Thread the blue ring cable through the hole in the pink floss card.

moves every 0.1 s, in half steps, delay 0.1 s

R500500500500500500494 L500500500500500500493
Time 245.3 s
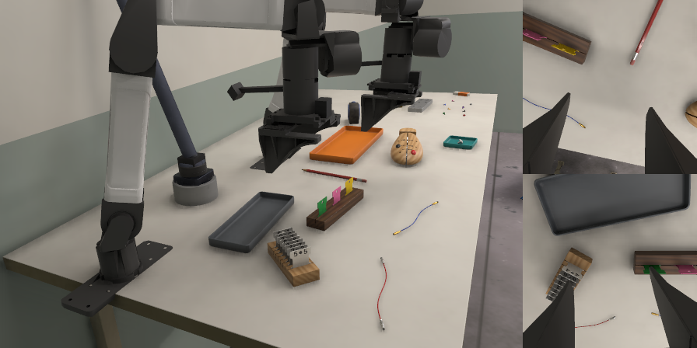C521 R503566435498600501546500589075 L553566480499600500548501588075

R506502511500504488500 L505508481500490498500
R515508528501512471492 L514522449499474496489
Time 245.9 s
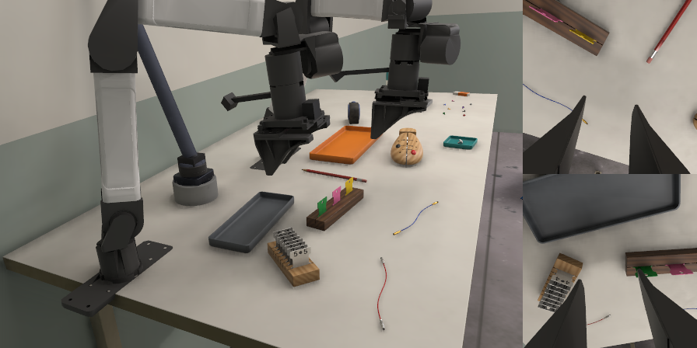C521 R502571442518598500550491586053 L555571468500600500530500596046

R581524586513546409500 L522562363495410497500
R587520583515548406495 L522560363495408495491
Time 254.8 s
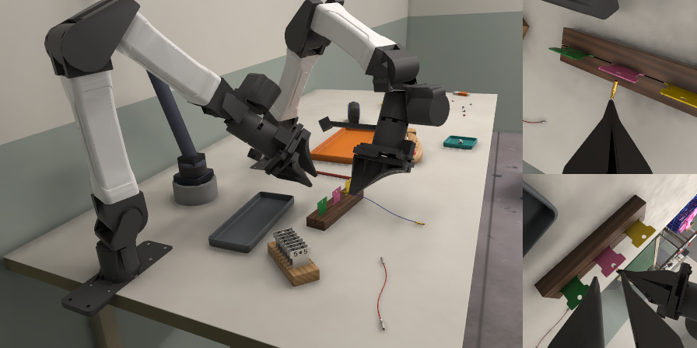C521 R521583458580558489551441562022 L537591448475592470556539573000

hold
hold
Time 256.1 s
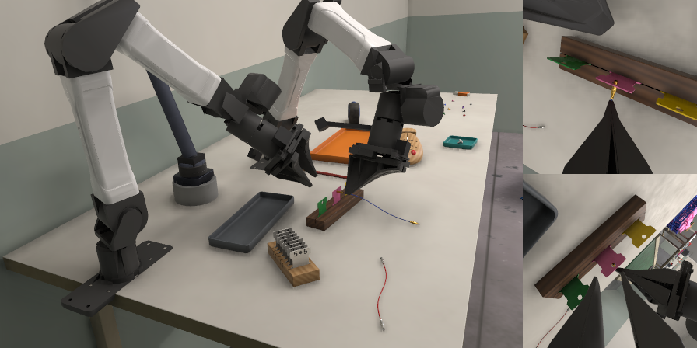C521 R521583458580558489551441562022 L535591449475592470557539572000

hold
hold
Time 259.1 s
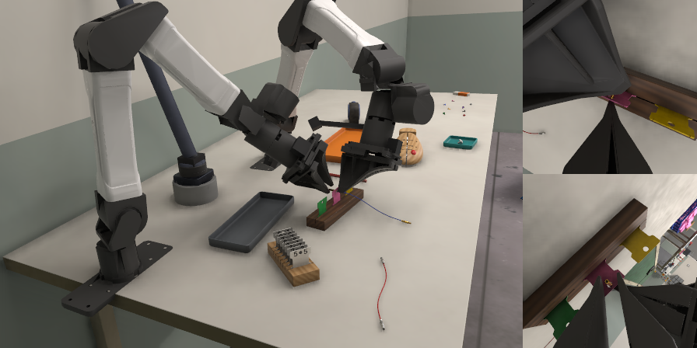C521 R530589457581558489552439561015 L532591452476592470557539572000

hold
hold
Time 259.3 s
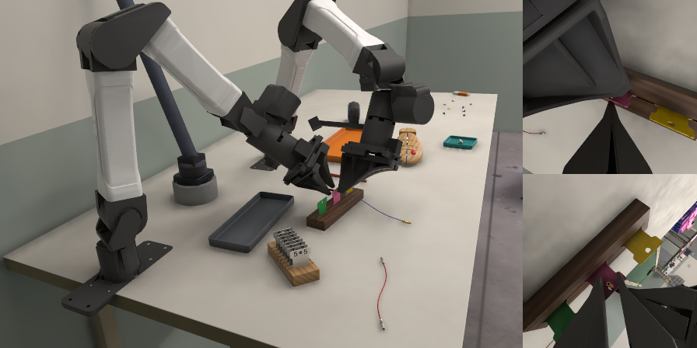C521 R530590457581558490552439561015 L532591452476592470557539572000

R514492510501498496485
R513492508
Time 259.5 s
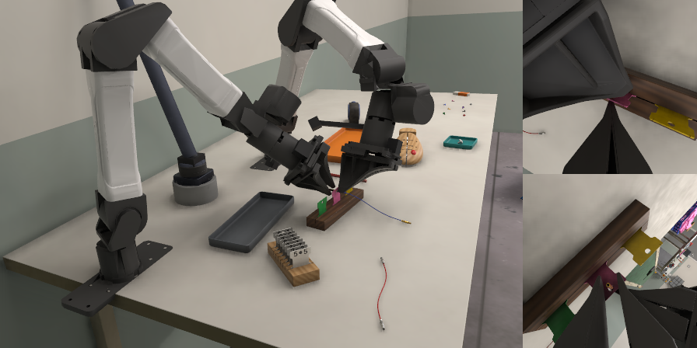C521 R530589458581558490551439561015 L532591452476592470557539572000

hold
hold
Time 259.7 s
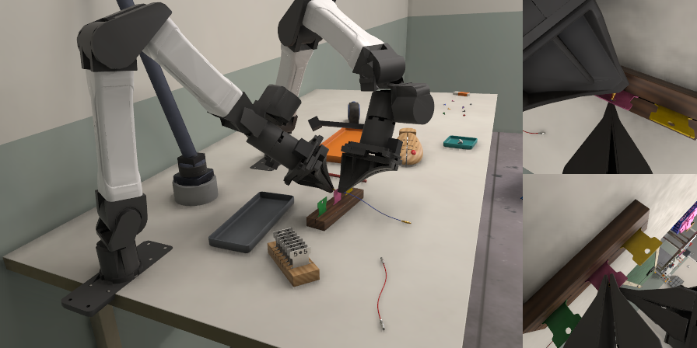C521 R530589458581558490551439561003 L533591451476592470558539572000

hold
hold
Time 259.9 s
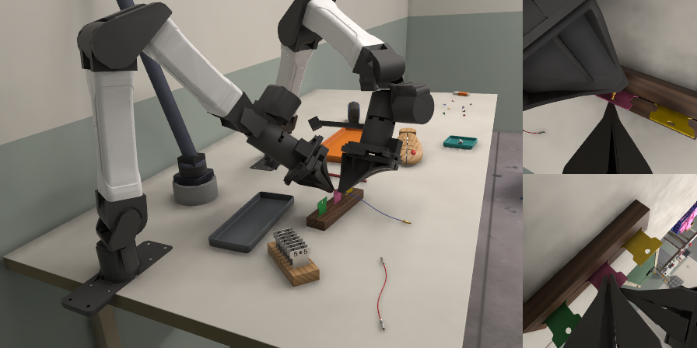C521 R530589458581558490551440561003 L533591451476592470558539572000

hold
hold
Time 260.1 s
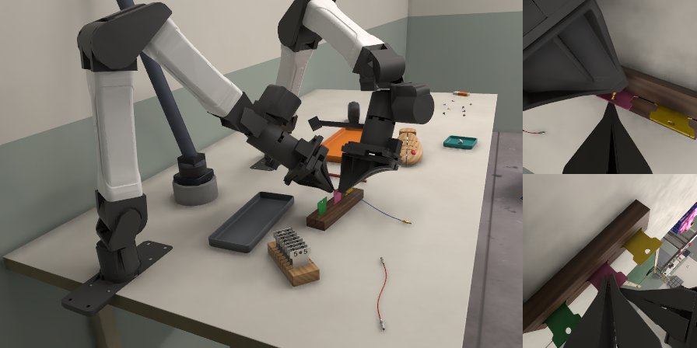C521 R530589458581558490551440561003 L533591451476592470558539572000

hold
hold
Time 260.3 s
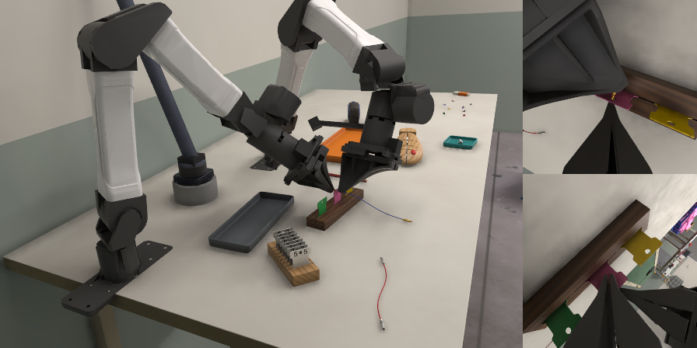C521 R530589458581558490551440561003 L533591451476592470558539572000

hold
hold
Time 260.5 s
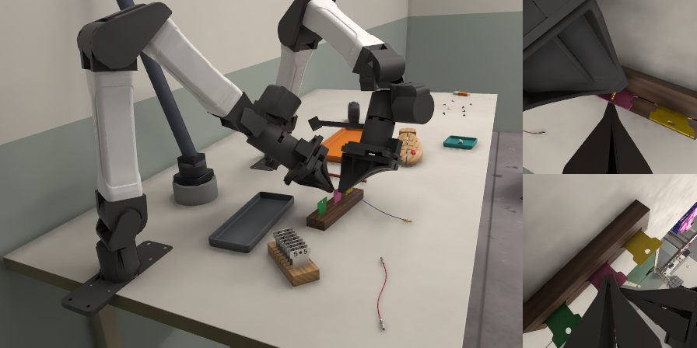C521 R530589458581558490551440561003 L533591451476592470558539572000

hold
hold
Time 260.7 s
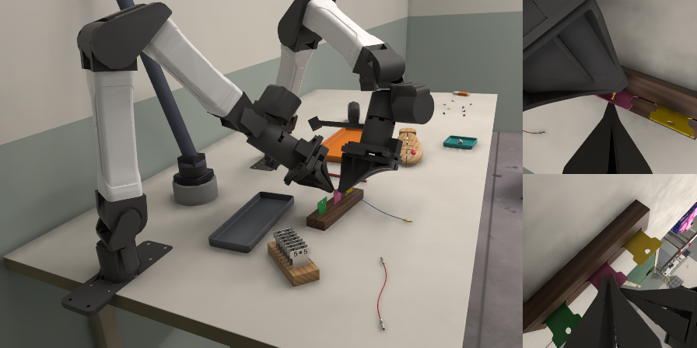C521 R530589458581558490551440561003 L533591452476592470558539572000

hold
hold
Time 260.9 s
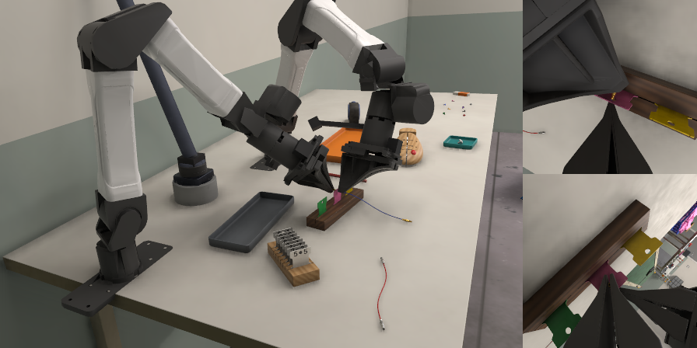C521 R530589458581558490551440561003 L533591452476592470558539572000

hold
hold
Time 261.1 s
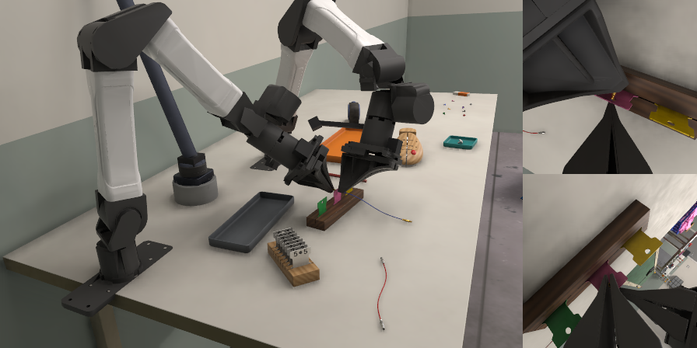C521 R530589458581558490551440561003 L533591452476592470558539572000

hold
hold
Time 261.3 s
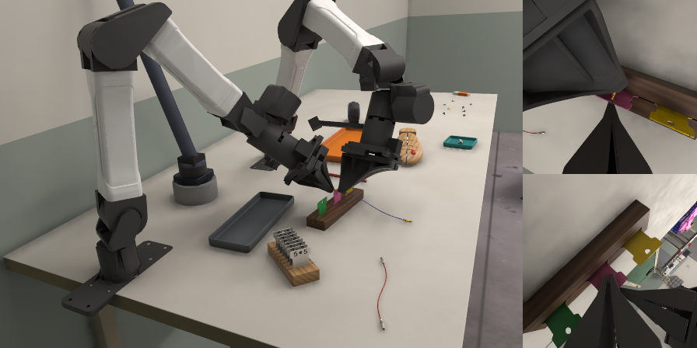C521 R530589458581558490551440561003 L533591452476592470558539572000

hold
hold
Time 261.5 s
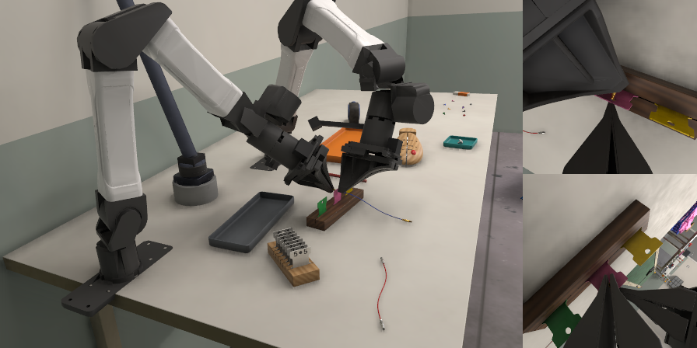C521 R530589458581558490551440561003 L533591452476592470558539572000

hold
hold
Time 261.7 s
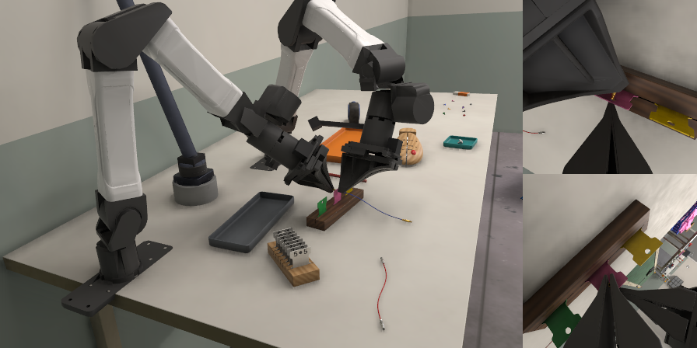C521 R530589458581558490551440561003 L533591451476592470558539572000

hold
hold
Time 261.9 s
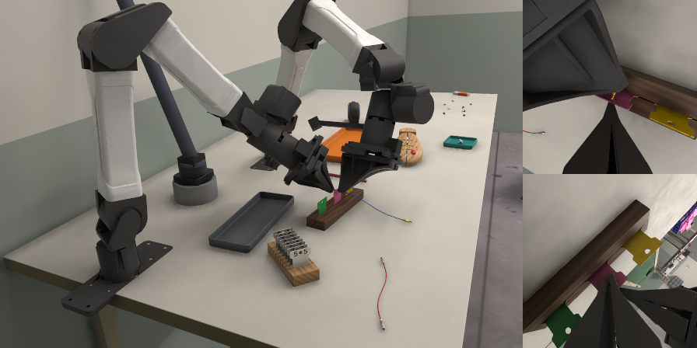C521 R530589458581558490551440561003 L533591452476592470558539572000

hold
hold
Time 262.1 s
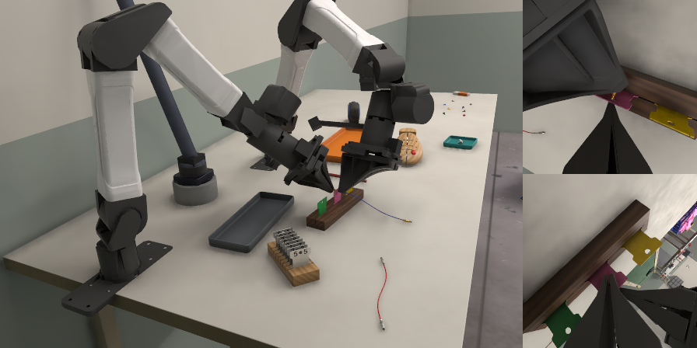C521 R530589458581558490551440561003 L533591451476592470558539572000

hold
hold
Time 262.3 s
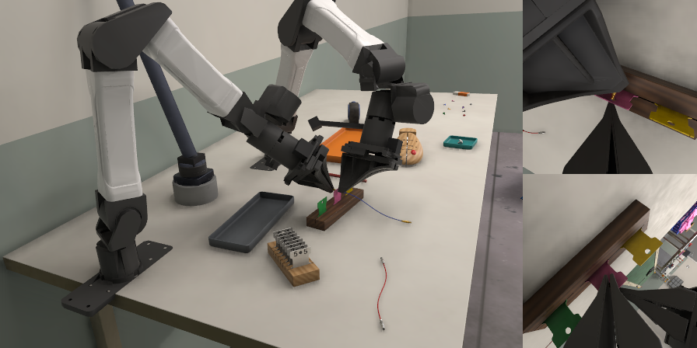C521 R530589458581558490551440561003 L533591451476592470558539572000

hold
hold
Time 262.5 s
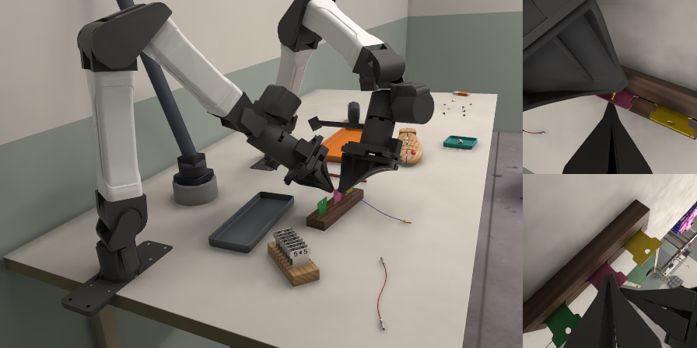C521 R530589458581558490551440561003 L533591451476592470558539572000

hold
hold
